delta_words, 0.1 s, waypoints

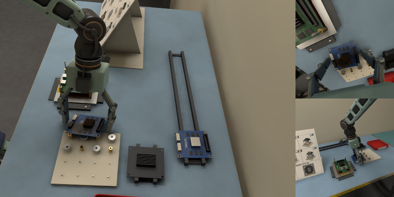R -111 651 499, -3 97 -26, 99 -1 -16, 114. Base. Camera 675, 7 73 68, 100 -9 0

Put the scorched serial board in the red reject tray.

R tipaway 0 close 32 B500500500
